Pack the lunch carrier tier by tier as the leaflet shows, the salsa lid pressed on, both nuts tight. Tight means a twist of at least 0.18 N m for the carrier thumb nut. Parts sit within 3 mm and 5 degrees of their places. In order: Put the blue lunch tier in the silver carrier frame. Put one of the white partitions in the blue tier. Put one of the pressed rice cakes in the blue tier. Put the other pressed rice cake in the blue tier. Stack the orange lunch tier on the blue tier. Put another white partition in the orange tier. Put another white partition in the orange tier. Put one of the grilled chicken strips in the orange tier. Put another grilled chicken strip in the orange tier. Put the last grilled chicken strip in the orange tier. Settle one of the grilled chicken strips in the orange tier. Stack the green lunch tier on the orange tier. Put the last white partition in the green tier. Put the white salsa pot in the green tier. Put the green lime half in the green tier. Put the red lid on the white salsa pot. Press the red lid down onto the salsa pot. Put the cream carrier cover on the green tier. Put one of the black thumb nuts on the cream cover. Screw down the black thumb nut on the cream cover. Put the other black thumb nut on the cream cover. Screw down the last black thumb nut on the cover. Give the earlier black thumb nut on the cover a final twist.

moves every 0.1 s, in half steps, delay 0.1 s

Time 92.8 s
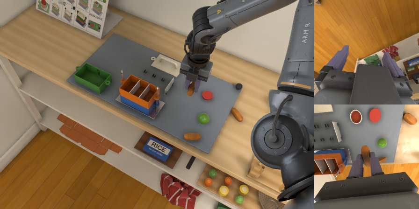C555 R535696404500600501591500459022e583575380 L495730243500600500469500595094e567697197

R414468522500504500500
R397484525500506500500
R388490529500508500500
R385492529500508500500
R385492529500506500500
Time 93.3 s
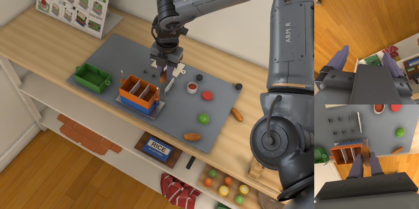C555 R508689411500600500589500454022e568577384 L495729243500600500469500595094e567697197

R392496529500506500500
R402504525501506502500
R422528519501504502500
R443554515
R469566508502502499500
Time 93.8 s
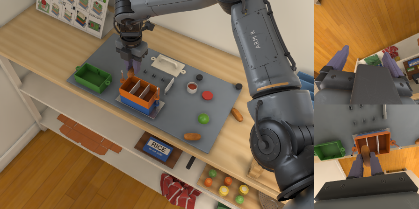C555 R482693418500600499587499450022e545590388 L495729243500600500469500595094e567697197

R489564502
R498552501
R501538502
R498520501
hold
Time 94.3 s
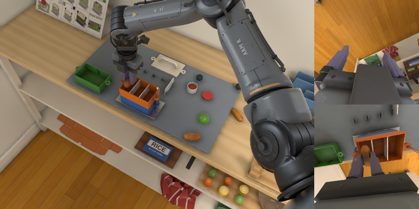C555 R479707419501600500586499449022e539601389 L495729243500600500469500595094e567697197

hold
hold
R500508500
R500516500
R502520499501498497500
R502518499501498497510
